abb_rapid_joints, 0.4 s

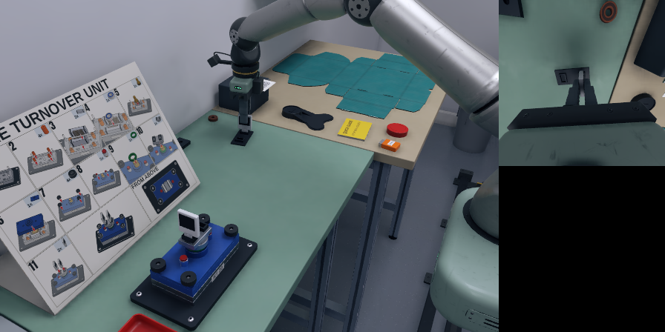R joints 7 55 -12 65 12 61 -31, 684 -151 912, 0 0 -100, 20 -98 0, 9. Torso joints 536. Base. Camera 157 808 1467, 39 -74 -54, -88 -48 1
MoveAbsJ [6.6,54.5,-12.5,65.5,11.8,61.3,-31.3], vmax, fine, tool0;
g_MoveTo 8.8;
Set_torso [536.2];
Set_base [0.0,0.0,0.0];

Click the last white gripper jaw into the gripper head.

MoveAbsJ [0.8,48.2,-15.2,72.4,13.2,61.1,-28.2], vmax, fine, tool0;
g_MoveTo 0.0;
Set_base [0.0,-0.2,0.0];
